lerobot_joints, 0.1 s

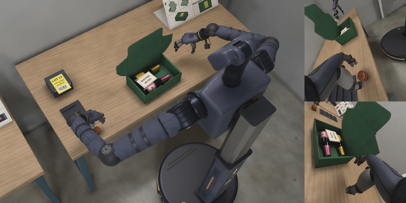R joints 30 56 -43 105 70 -46 -16, 522 -217 913, 10 10 -99, 68 72 14, 82, tips 15 -2 124, 24 95 126, 7 96 125, -10 40 66, -22 39 60. L joints 27 72 -46 76 118 -66 -93, 433 450 857, 0 0 -100, -23 97 0, 58, tips 15 -10 124, 23 -84 125, 6 -83 125, -10 -40 66, -21 -39 60. Torso joints 764. Base. Camera -375 770 2502, 39 -34 -86, -60 -80 4
{"right_j1.pos": 29.7, "right_j2.pos": 55.5, "right_j3.pos": -42.9, "right_j4.pos": 104.8, "right_j5.pos": 70.3, "right_j6.pos": -46.0, "right_j7.pos": -15.5, "right_grip.pos": 85, "right_thumb_x.pos": 14.8, "right_thumb_y.pos": -1.5, "right_thumb_z.pos": 124.4, "right_index_x.pos": 23.6, "right_index_y.pos": 94.9, "right_index_z.pos": 125.7, "right_middle_x.pos": 6.5, "right_middle_y.pos": 95.7, "right_middle_z.pos": 125.0, "right_ring_x.pos": -9.9, "right_ring_y.pos": 40.4, "right_ring_z.pos": 66.0, "right_little_x.pos": -21.5, "right_little_y.pos": 39.2, "right_little_z.pos": 59.8, "left_j1.pos": 26.9, "left_j2.pos": 71.7, "left_j3.pos": -46.2, "left_j4.pos": 76.1, "left_j5.pos": 117.8, "left_j6.pos": -65.8, "left_j7.pos": -92.9, "left_grip.pos": 61, "left_thumb_x.pos": 15.1, "left_thumb_y.pos": -10.2, "left_thumb_z.pos": 124.3, "left_index_x.pos": 23.3, "left_index_y.pos": -83.5, "left_index_z.pos": 125.3, "left_middle_x.pos": 6.0, "left_middle_y.pos": -83.1, "left_middle_z.pos": 125.1, "left_ring_x.pos": -9.7, "left_ring_y.pos": -40.1, "left_ring_z.pos": 66.3, "left_little_x.pos": -21.3, "left_little_y.pos": -39.1, "left_little_z.pos": 59.5, "t1.pos": 764.1, "forward.pos": 0.0, "left.pos": 0.0, "turn_left.pos": 0.0}

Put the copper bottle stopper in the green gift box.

{"right_j1.pos": 29.6, "right_j2.pos": 55.5, "right_j3.pos": -43.0, "right_j4.pos": 104.6, "right_j5.pos": 70.3, "right_j6.pos": -45.9, "right_j7.pos": -15.7, "right_grip.pos": 85, "right_thumb_x.pos": 15.3, "right_thumb_y.pos": -1.8, "right_thumb_z.pos": 124.4, "right_index_x.pos": 23.6, "right_index_y.pos": 94.8, "right_index_z.pos": 125.6, "right_middle_x.pos": 6.5, "right_middle_y.pos": 95.7, "right_middle_z.pos": 125.0, "right_ring_x.pos": -9.9, "right_ring_y.pos": 40.4, "right_ring_z.pos": 65.8, "right_little_x.pos": -21.3, "right_little_y.pos": 39.2, "right_little_z.pos": 59.8, "left_j1.pos": 27.3, "left_j2.pos": 68.5, "left_j3.pos": -48.8, "left_j4.pos": 71.4, "left_j5.pos": 117.8, "left_j6.pos": -64.5, "left_j7.pos": -96.5, "left_grip.pos": 61, "left_thumb_x.pos": 15.3, "left_thumb_y.pos": -10.0, "left_thumb_z.pos": 124.3, "left_index_x.pos": 23.3, "left_index_y.pos": -83.7, "left_index_z.pos": 125.3, "left_middle_x.pos": 6.0, "left_middle_y.pos": -83.3, "left_middle_z.pos": 125.2, "left_ring_x.pos": -9.8, "left_ring_y.pos": -39.6, "left_ring_z.pos": 66.0, "left_little_x.pos": -20.6, "left_little_y.pos": -38.6, "left_little_z.pos": 59.6, "t1.pos": 765.4, "forward.pos": 0.2, "left.pos": 0.0, "turn_left.pos": 0.0}
